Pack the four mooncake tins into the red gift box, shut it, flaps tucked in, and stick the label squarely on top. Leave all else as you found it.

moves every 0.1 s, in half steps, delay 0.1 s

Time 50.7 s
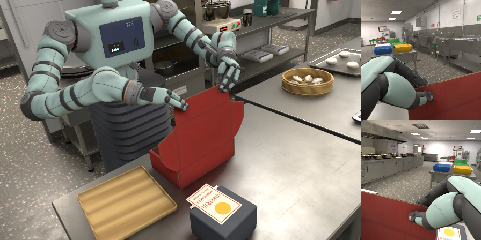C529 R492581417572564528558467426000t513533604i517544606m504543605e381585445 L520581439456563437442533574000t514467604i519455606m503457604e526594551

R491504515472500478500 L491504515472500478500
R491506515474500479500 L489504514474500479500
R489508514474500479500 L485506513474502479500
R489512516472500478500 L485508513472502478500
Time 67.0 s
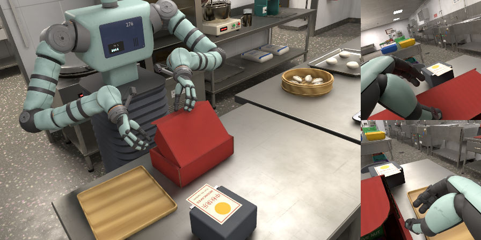C529 R459617432573567489486499401021t513523605i518556606m503555606e360607466 L490601452473578443442534574050t512492605i518430605m504430605e527596554

R526500428515478519500e523438433 Lt498498499
R554506425515478519500
R567508428517476520500 Lt500499499
R572508435517476520500
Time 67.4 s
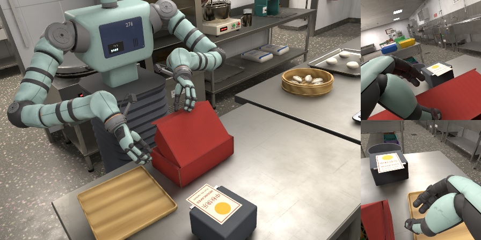C529 R466619416563577509502510401021t513523605i518556606m503555606e363593453 L490601451473578444442534574050t512492604i518430605m504430605e527596554

R576510444515478519500
R587514464515478519500
R594520488515478519500
R595522513511480516500
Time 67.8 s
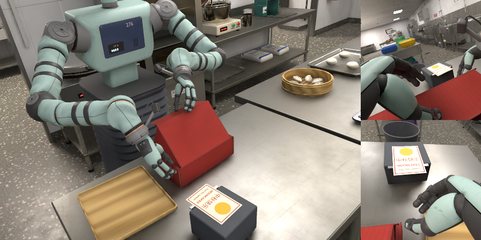C529 R483623406549582529517524404021t513523605i518556606m503555606e385585445 L490601451473578444442534574050t512492604i518430605m504430605e527596554

R594524529509482514500 Lt500498501
R582526539508486512500 L500498502
R567528544506490509500
R538524544503494507500
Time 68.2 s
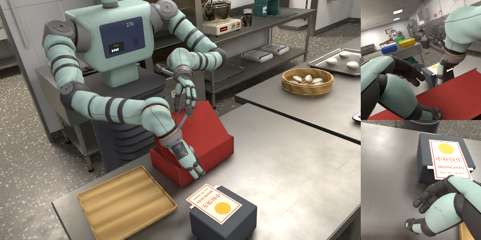C529 R501629412536584541525534409021t513523605i518556606m503555606e410581449 L490601451473578444442534574049t513492605i518430605m504430605e527596554

R513518539
R497510528
R491504515 Lt499499500
R495498507
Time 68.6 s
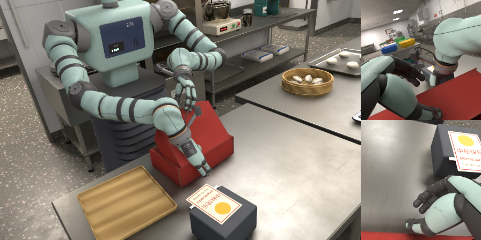C529 R504633418534584542526535410021t513523605i518556606m503555606e415582452 L490601452473578444442534574049t513491605i518430605m504430605e527596554

hold
hold
L500504500500498500500
L500510498504498501500
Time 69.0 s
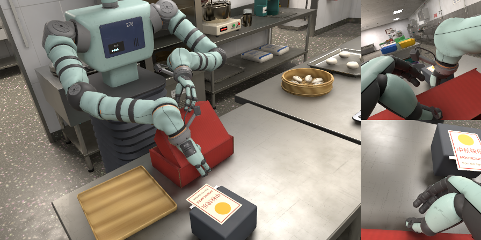C529 R504633419534584543526535410019t513524605i518556606m503555606e414583452 L490601451473578444442534574049t513492605i518430605m504430605e527596554

L503518496506496501500t499499499e497498493
Rt499498500 L504526493506494503500e493502495
L504532493504496501500e490508498
L503534494500498498500t499499500e493510505
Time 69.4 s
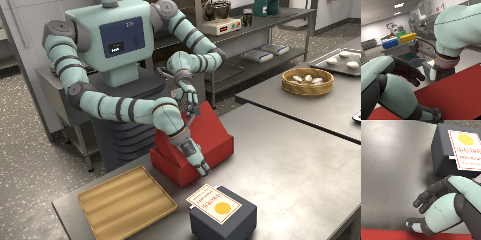C529 R504633419534584543526535410020t513524605i518556606m503555606e414582452 L490606450473580446439529574051t513493604i518430605m504430605e526596553

Rt498498500 L503534496496498497500e492514509
L502536498495498495500t498497500e492516511
L500536502491500492500
Rt498497500 L495534505488500489500t498495500
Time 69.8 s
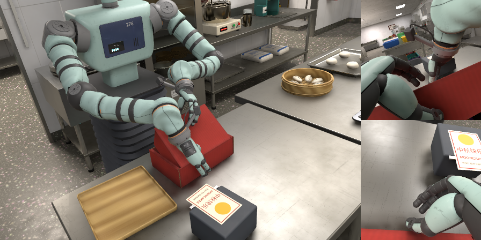C529 R504633419534584543526535410019t513524604i518556606m503555606e414582452 L491613450476579444440533573052t514494604i518430605m504430605e524599555

L492536509488500489500t497495501
L492532509
L492526509502500502500t497494501
L495522507511500508500t499496500i500501500m499501500
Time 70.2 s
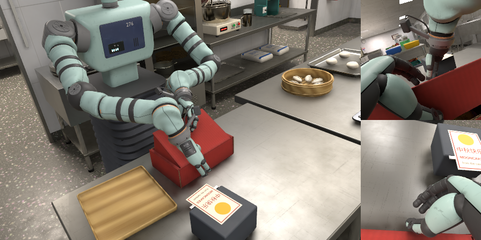C529 R504633419534584543526535410020t513523604i518556606m503555606e414582452 L490620451479577440441540571054t512495605i518430605m504427605e521604559

Rt498497500 L497516506513500509500t501491500i500504500m499504500
L498508502509500508500m499505500
L500504500505500505500i500503500
hold
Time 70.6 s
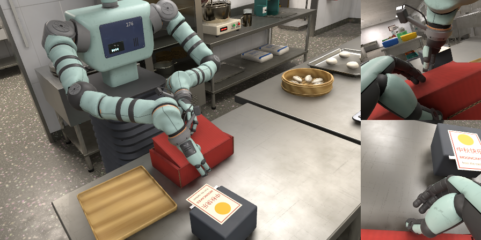C529 R504633419534584543526535410020t513523604i518556606m503555606e415582452 L489622452475579444440532573052t512494605i518433605m505425605e521604559

hold
L500504502507500505500
L497504504511500508500t501495500i500499500m499504500
L497506504516500513500t501499500i500495500m499502500e509486487
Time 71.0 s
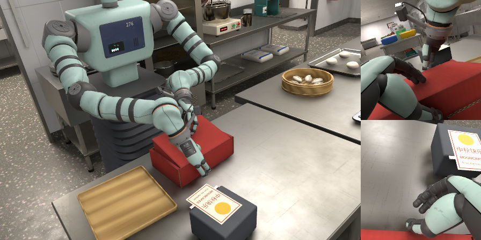C529 R504633419534584543526535410021t513523604i518556606m503555606e415582452 L488623453473581447439528574051t512493605i518433605m505424605e521604559

L497508506519500516500t501502499i500493500m499502500
L497510506521500516500t500503500i500494500
L497512506519500516500t500503500m498503501
Rt498499501 L497512506514500513500
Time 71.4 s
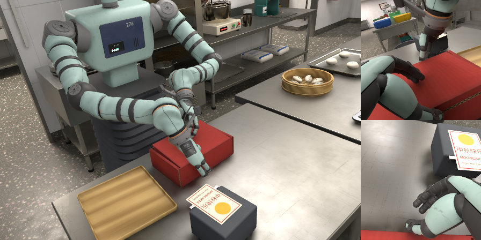C529 R504633419534584543526535410022t512522604i518556606m503555606e414582452 L488625454465583458437512577057t513495605i518427605m505423605e523601557

L497510504509500508500m498505500
hold
Rt499500500 Lm498506500
Lm498507500
Rt499501500 Lm498508500
Rt499499500i500502500m500502500 L497502504t500498500i500502500m498505500
R496496499494498497500t499497500i500503500m500504500 L497494506t500492500i500508500m499509500
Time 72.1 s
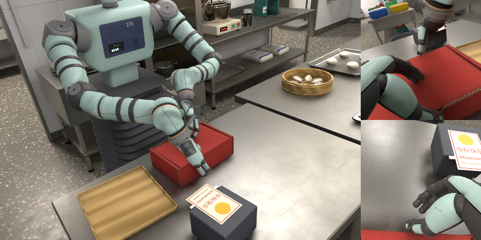C529 R504633419534584543526535410022t512522605i518556606m503555606e414582452 L488626454461584461436506577059t513496605i518426605m504423605e523600556

R495494495489496496500t499496499 L497482506t500489500i500512500m499512500
R490490488480494496500 L499462506t500489500i500512500m500512500
R487486483475492493500t499497499 L505446507498500500500t500490500i500505500m500511500e518478493
R485484483471492492500t501500500 L524450505496500499500t500497500i500504500m500505500e526474503
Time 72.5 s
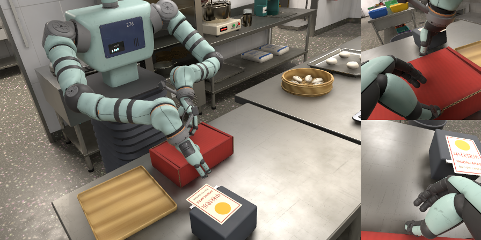C529 R503632417534587536529527408028t512519604i518559606m503559606e411583451 L488622455461584462436505577038t513486605i518437606m503434605e524600555

R485486483469490492500 L542462502494500501500t500497500m500504500e528476512
R485486481467490491500 L555476501493500503500t500498499i500503499m500501500
R485486481467490491500t500501500 L562486498494500501500t501492498i500506498m500503499
R485486481469490492500 L562490498492500500500t500498500i500501500m500501500
